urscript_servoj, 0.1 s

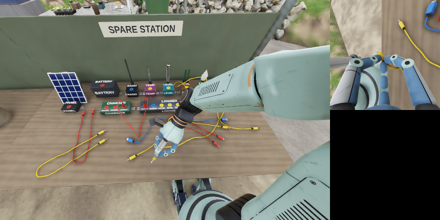R joints -18 1 131 40 65 30, 181 225 108, -48 50 -72, 58 -43 -69, 7, tips 0 -18 147, 9 1 144, -8 1 143. Torso joints 141. Base. Head -3 54. Camera 58 206 581, 58 -3 -81, -5 -100 0
servoj([-0.3056, 0.0222, 2.2944, 0.6943, 1.1292, 0.5299])
rq_move(242)
set_thumb([0.000, -0.018, 0.147])
set_index([0.009, 0.001, 0.144])
set_middle([-0.008, 0.001, 0.143])
set_torso([0.141])
set_base([0.000, 0.000, 0.0000])
set_head([-0.0502, 0.9493])

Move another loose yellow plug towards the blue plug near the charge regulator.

servoj([-0.3156, 0.1507, 2.3479, 0.7933, 1.0496, 0.4561])
rq_move(255)
set_index([-0.004, -0.001, 0.137])
set_middle([0.004, -0.001, 0.137])
set_head([-0.0517, 0.9469])
